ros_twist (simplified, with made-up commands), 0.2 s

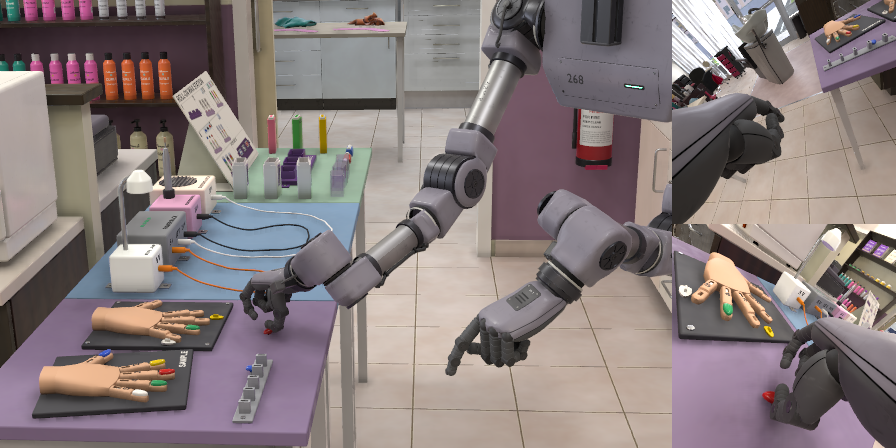R 583 -362 13, 6 -25 -97, 0 -97 25, 10, tips 15 29 108, 22 64 109, 5 44 74, -11 40 66, -27 38 60. L 597 211 124, 5 -12 -99, -91 41 -9, 0, tips 27 -83 88, 26 -110 121, 5 -41 64, -11 -37 59, -27 -37 55. Base. Camera 1570 1048 739, -61 -73 -30, -76 64 -2

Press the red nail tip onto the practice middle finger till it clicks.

right_twist: {linear: {x: 0.000, y: 0.000, z: 0.000}, angular: {x: 0.00, y: 0.00, z: 0.00}}
right_gripper: {position: 0.010}
right_thumb: {thumb_x: 0.000, thumb_y: 0.000, thumb_z: 0.000}
right_index: {index_x: 0.000, index_y: 0.000, index_z: 0.000}
right_middle: {middle_x: 0.000, middle_y: 0.000, middle_z: 0.000}
right_ring: {ring_x: 0.000, ring_y: 0.000, ring_z: 0.000}
right_little: {little_x: 0.000, little_y: 0.000, little_z: 0.000}
left_twist: {linear: {x: 0.000, y: 0.000, z: 0.000}, angular: {x: 0.00, y: 0.00, z: 0.00}}
left_gripper: {position: 0.000}
left_thumb: {thumb_x: 0.000, thumb_y: 0.000, thumb_z: 0.000}
left_index: {index_x: 0.000, index_y: 0.000, index_z: 0.000}
left_middle: {middle_x: 0.000, middle_y: 0.000, middle_z: 0.000}
left_ring: {ring_x: 0.000, ring_y: 0.000, ring_z: 0.000}
left_little: {little_x: 0.000, little_y: 0.000, little_z: 0.000}
cmd_vel: {linear: {x: 0.000, y: 0.000}, angular: {z: 0.00}}
